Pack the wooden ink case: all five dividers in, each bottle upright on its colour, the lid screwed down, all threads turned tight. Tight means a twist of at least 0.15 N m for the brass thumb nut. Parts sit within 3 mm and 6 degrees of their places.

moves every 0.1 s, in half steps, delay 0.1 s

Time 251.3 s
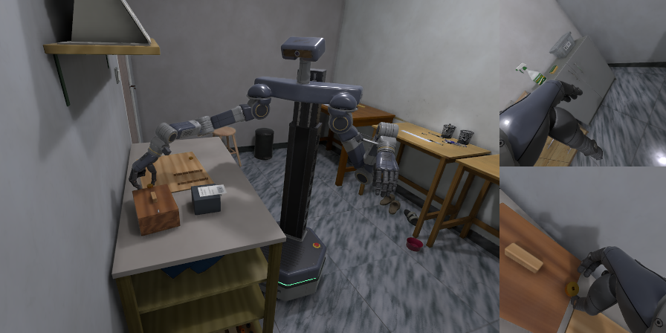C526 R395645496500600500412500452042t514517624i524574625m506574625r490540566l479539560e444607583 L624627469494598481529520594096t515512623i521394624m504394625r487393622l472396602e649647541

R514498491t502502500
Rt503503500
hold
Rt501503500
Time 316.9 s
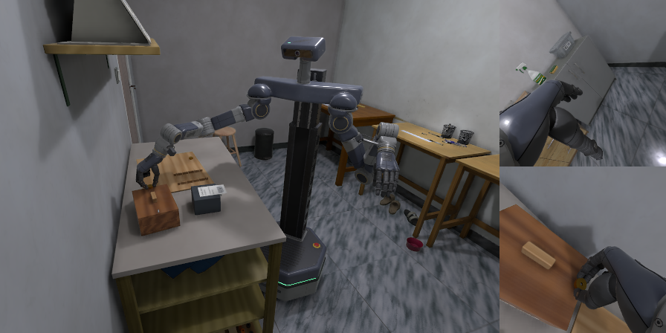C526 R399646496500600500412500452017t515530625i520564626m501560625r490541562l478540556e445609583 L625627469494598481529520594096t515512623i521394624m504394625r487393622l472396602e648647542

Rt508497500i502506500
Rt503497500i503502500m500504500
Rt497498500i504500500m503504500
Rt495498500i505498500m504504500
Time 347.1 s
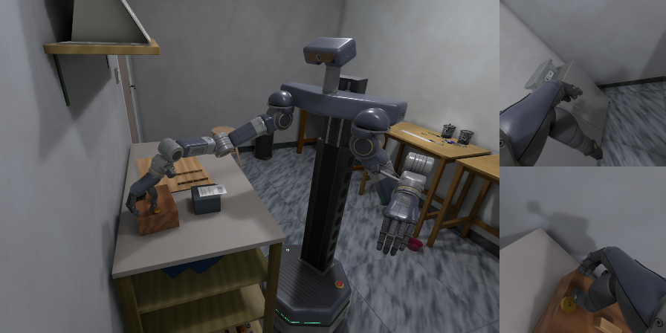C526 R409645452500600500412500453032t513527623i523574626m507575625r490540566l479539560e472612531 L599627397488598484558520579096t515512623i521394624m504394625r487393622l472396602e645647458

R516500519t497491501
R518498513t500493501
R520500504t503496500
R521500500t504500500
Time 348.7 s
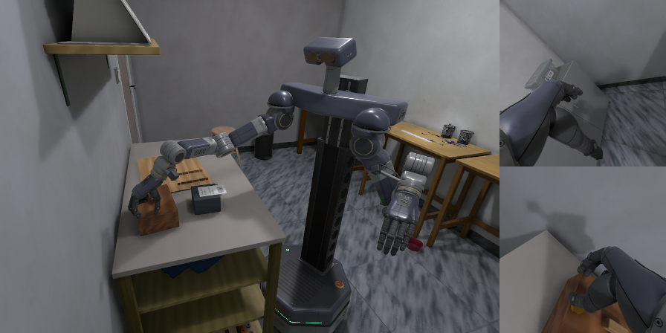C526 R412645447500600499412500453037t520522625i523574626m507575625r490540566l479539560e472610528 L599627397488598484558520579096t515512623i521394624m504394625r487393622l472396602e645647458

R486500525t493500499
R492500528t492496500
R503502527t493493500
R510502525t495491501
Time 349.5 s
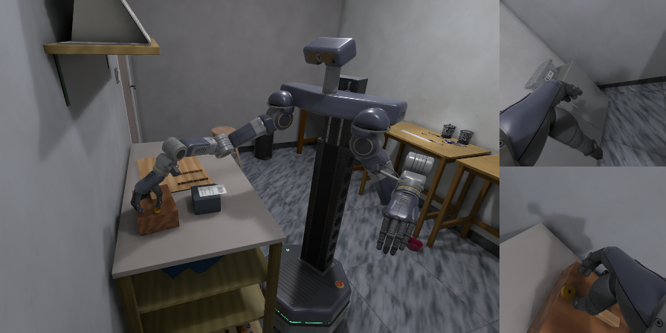C526 R413645454500600499412500453043t511516624i523574626m507575625r490540566l479539560e472615535 L599627397488598484558520579096t515512623i521394624m504394625r487393622l472396602e645647458

R517500496
R516500490t503503500
R513498485
R507498482t502503500
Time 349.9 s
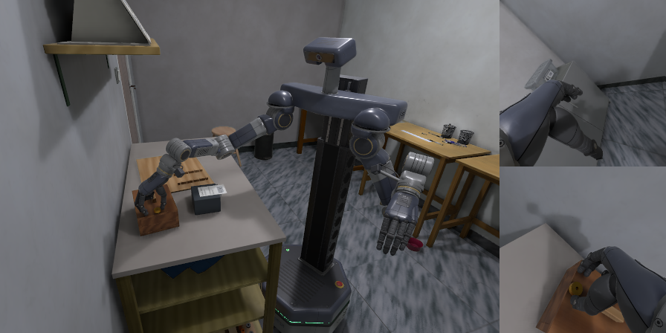C526 R416645452500600500412500453042t514517624i523574626m507575625r490540566l479539560e472616534 L599627397488598484558520579096t515512623i521394624m504394625r487393622l472396602e645647458

R500498482
R493498483
R488498487t501504500
R484498491
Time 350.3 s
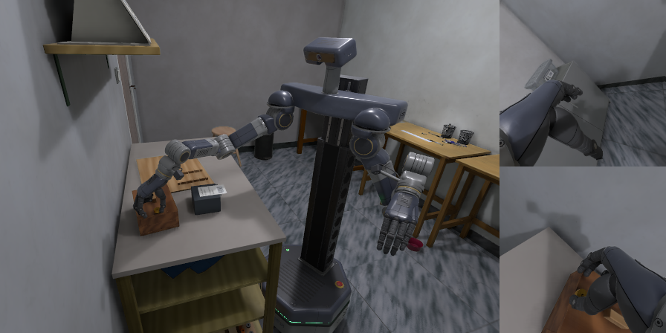C526 R415645448500600500412500453043t516517625i523574626m507575625r490540566l479539560e473613530 L599627397488598484558520579096t515512623i521394624m504394625r487393622l472396602e645647458

R480500499t499505500
R478500504t498505500
R478500513t497505500
R481500518t495504499
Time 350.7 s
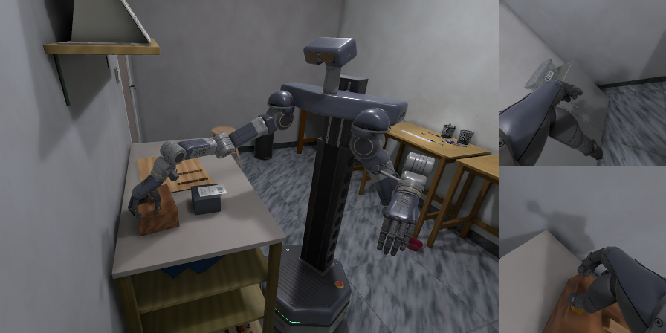C526 R412645447500600500412500453038t521521625i523574626m507575625r490540566l479539560e473611528 L599627397488598484558520579096t515512623i521394624m504394625r487393622l472396602e645647458

R486500525t492502499
R494500529t491498499
R502500528t493495500e493506523
R510502525t495492501
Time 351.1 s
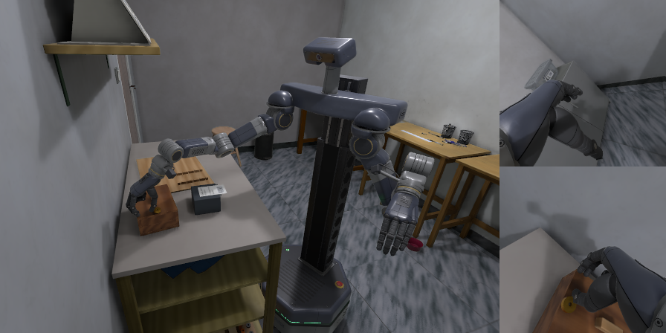C526 R409645452500600500412500453032t513527623i523574626m507575625r490540566l479539560e471612531 L599627397488598484558520579096t515512623i521394624m504394625r487393622l472396602e645647458

R516502519t498491501
R518500513t500492501
R520498507t502494501
R520500501t503498500
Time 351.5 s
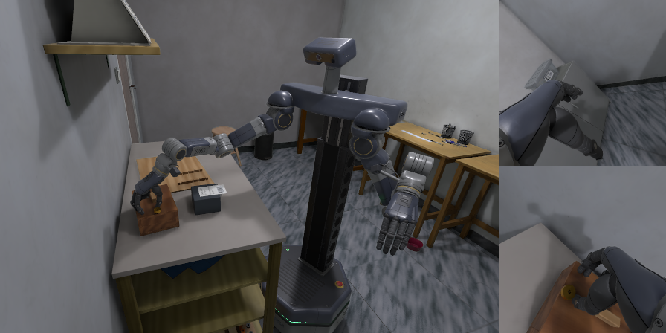C526 R414645454500600500412500453043t512517625i523574626m507575625r490540566l479539560e471615535 L599627397488598484558520579096t515512623i521394624m504394625r487393622l472396602e645647458

R518500494t503501500
R516498490t502503500
R511498494t502502500
Rt502503500
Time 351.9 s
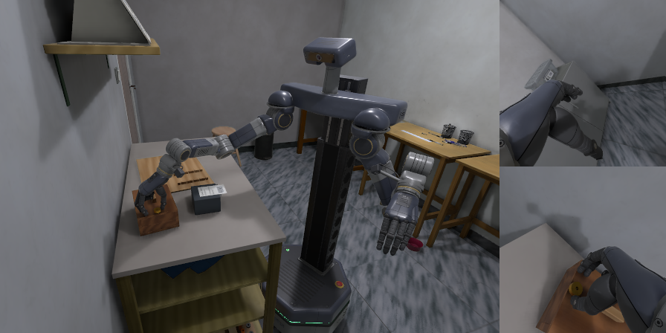C526 R416645453500600500412500453042t514518624i523574626m507575625r490540566l479539560e472616534 L599627397488598484558520579096t515512623i521394624m504394625r487393622l472396602e645647458

hold
Rt502503500
R500498500
R502496491500498500500
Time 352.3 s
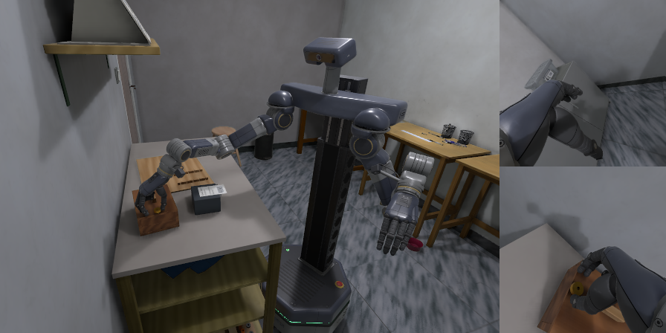C526 R416645453500600500412500453041t515518625i523574626m507575625r490540566l479539560e472615534 L599627397488598484558520579096t515512623i521394624m504394625r487393622l472396602e645647458

R503492481
R498494477
R494496479t501505499
R488498487
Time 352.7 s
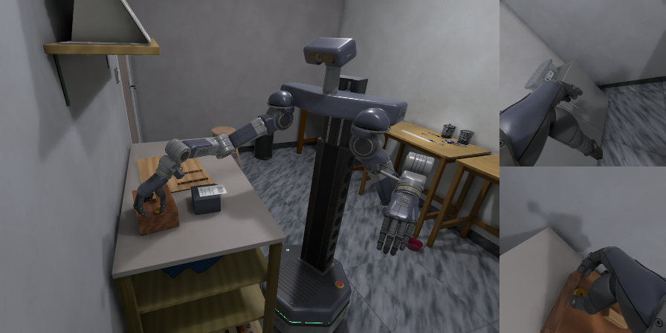C526 R416645448500600500412500452041t516518625i523574626m507575625r490540566l479539560e472613530 L599627397488598484558520579096t515512623i521394624m504394625r487393622l472396602e645647458

R482498493
R480498499
R480500504t498502500
R481500510t497501500
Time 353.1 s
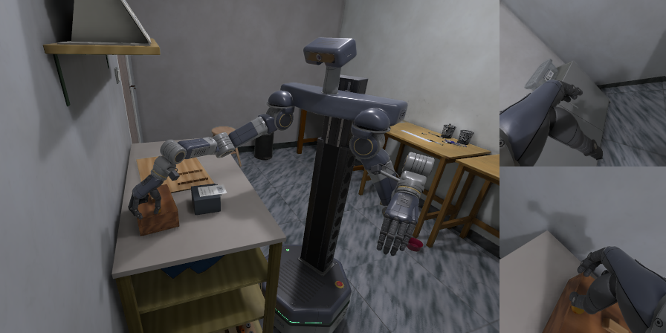C526 R412645447500600500412500452038t518521624i523574626m507575625r490540566l479539560e472610527 L599627397488598484558520579096t515512623i521394624m504394625r487393622l472396602e645647458

R481500518t496501500
R486500525t495499500
R493500526t495497500
R503500527t496496500
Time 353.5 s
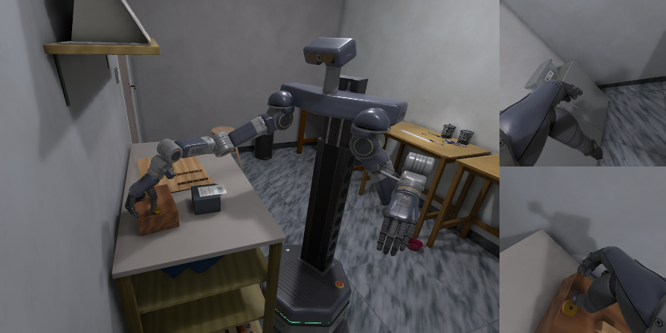C526 R409645450500600500412500452035t516525624i523574626m507575625r490540566l479539560e472610529 L599627397488598484558520579096t515512623i521394624m504394625r487393622l472396602e645647458

R510500525t496494501
R517500520t497492501
R521498513t500493501
R522498506t501495501
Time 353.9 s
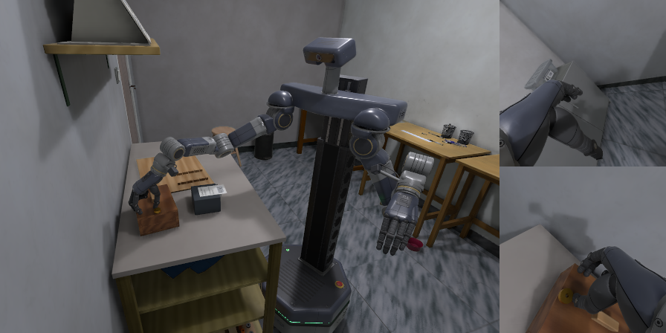C526 R411645454500600500412500452040t511519624i523574626m507575625r490540566l479539560e472614534 L599627397488598484558520579096t515512623i521394624m504394625r487393622l472396602e645647458

R523500498t502497500
R521500494t503498500
R518498489t504500500
R512498484t503501500e499490489
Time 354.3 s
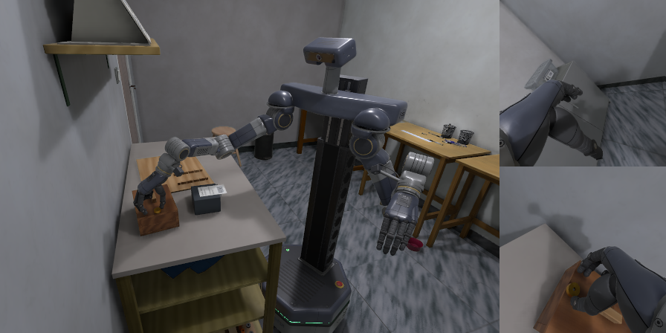C526 R416645453500600500412500452044t514515625i523574626m507575625r490540566l479539560e472616534 L599627397488598484558520579096t515512623i521394624m504394625r487393622l472396602e645647458

R507498480t502502500
R500498482t501503500
R493498483t500504500
R488500487
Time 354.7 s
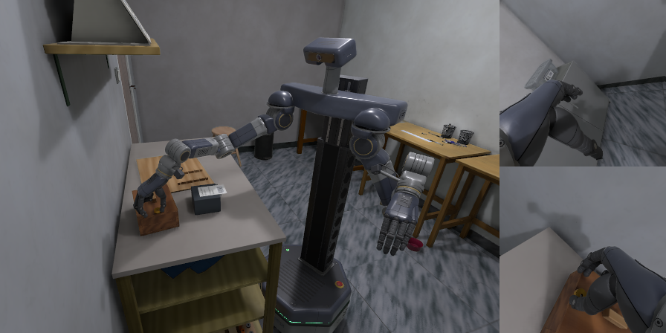C526 R416645448500600500412500452043t516516625i523574626m507575625r490540566l479539560e472613530 L599627397488598484558520579096t515512623i521394624m504394625r487393622l472396602e646647458

R484498491t499504500
R480498499t499504499
R478500504
R478500513t497502499
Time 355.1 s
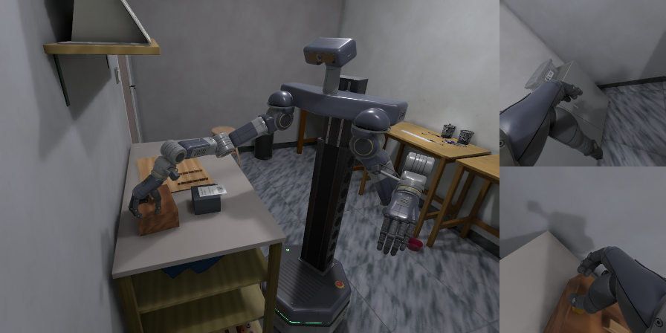C526 R412645446500600500412500452040t518520624i523574626m507575625r490540566l479539560e472610527 L599627397488598484558520579096t515512623i521394624m504394625r487393622l472396602e646647458

R481498518
R486498525t495500500
R494498529t494498500
R503500527t496497501
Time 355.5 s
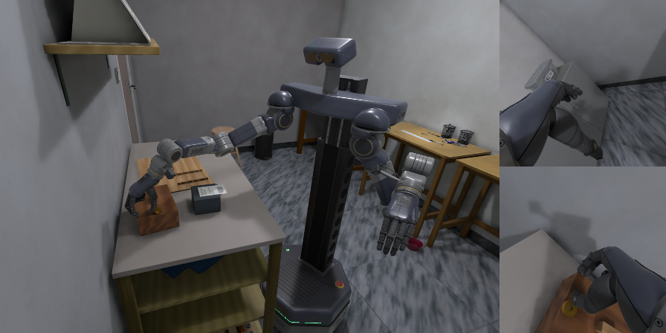C526 R409645450500600500412500452035t515524623i523574626m507575625r490540566l479539560e472610530 L599627397488598484558520579096t515512623i521394624m504394625r487393622l472396602e645647458

R510500522t497495501
R516500519t498494501
R519500514t499494501
R522498506t501495501
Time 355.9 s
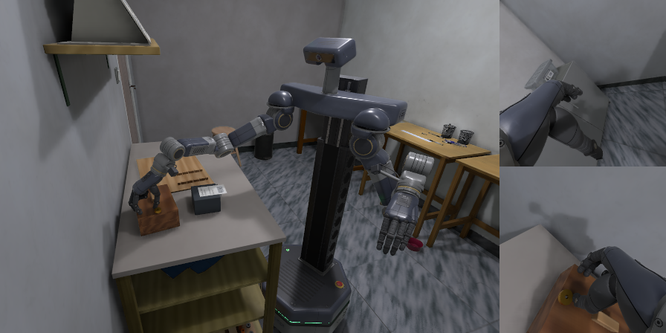C526 R411645454500600500412500452039t511520624i523574626m507575625r490540566l479539560e471614534 L599627397488598484558520579096t515512623i521394624m504394625r487393622l472396602e645647458

R523500498t502496500
R521500494t504498500
R519498487t505499500
R513498482t504501500
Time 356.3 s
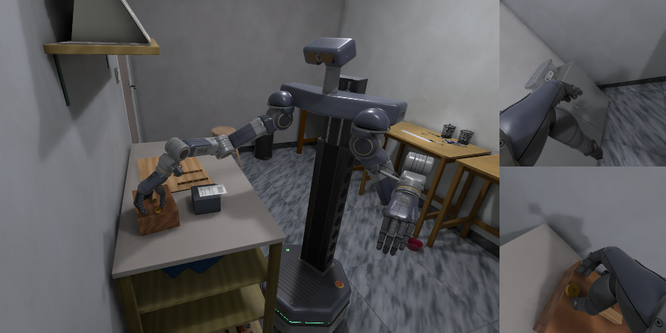C526 R416645453500600500412500452044t513515625i523574626m507575625r490540566l479539560e472615534 L599627397488598484558520579096t515512623i521394624m504394625r487393622l472396602e645647458

R507498480t504503500
R499498480t502504500
R493498483t502505500
R488498487t500505499
